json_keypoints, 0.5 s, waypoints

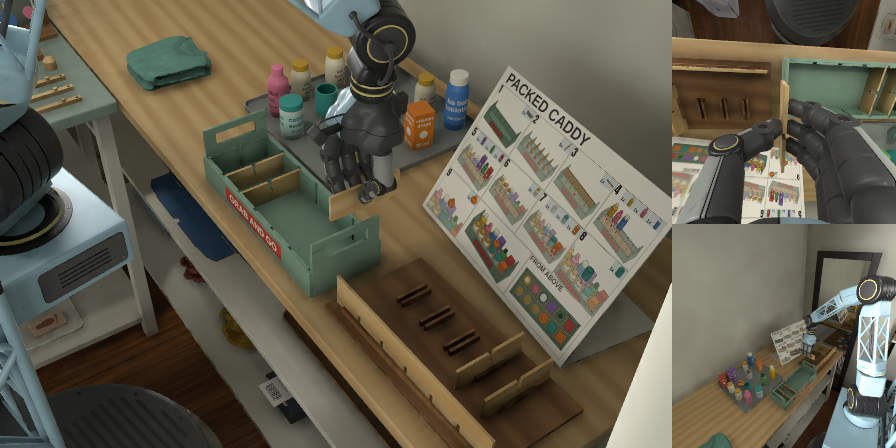R 474 -308 1000, 0 7 -100, 19 98 7, 0, tips 0 -12 175, 30 9 178, 0 10 178, -30 10 178. Base. Camera -224 -967 1778, 52 53 -67, 72 -70 0
{"arm": {"points": [474.9, -316.4, 1119.8, 472.4, -317.5, 999.4, 476.2, -297.9, 1000.8], "thumb": [0.0, -12.5, 175.1], "index": [30.3, 9.4, 177.9], "middle": [0.0, 9.6, 178.1], "ring": [-30.3, 10.1, 177.6]}, "base": [0.0, 0.0, 0.000]}

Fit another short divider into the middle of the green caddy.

{"arm": {"points": [479.1, -164.5, 1064.0, 474.8, -162.2, 943.7, 478.7, -142.2, 945.7], "thumb": [0.0, 10.3, 163.3], "index": [30.3, -3.1, 172.7], "middle": [0.0, -4.3, 172.2], "ring": [-30.3, -1.7, 172.0]}}
